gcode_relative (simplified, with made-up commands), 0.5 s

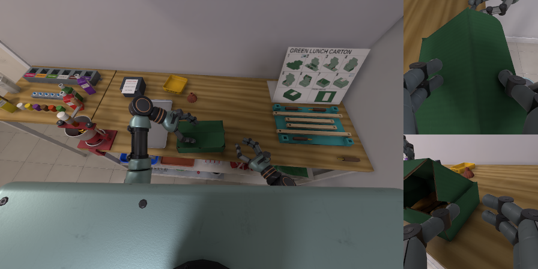R 380 -183 108, 83 54 -16, 53 -84 -11, 28, tips 0 -23 145, 12 23 146, -12 22 147. L 412 41 169, -5 -77 -64, -100 6 1, 72, tips 0 45 145, 12 -44 146, -12 -44 146. Base. Head 1 63. Camera 114 -1 724, 45 1 -89, 2 -100 0

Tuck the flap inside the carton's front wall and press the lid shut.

T1 G91 G1 X57.0 Y-8.2 Z5.3 A5.2 B16.5 C5.4 S11.4
T1 M100 (thumb) 0.0 8.4 0.0
T1 M100 (index) 0.0 -7.7 0.0
T1 M100 (middle) 0.0 -7.9 0.0
T2 G91 G1 X0.1 Y0.3 Z0.0 A0.0 B0.0 C0.0 S72.2
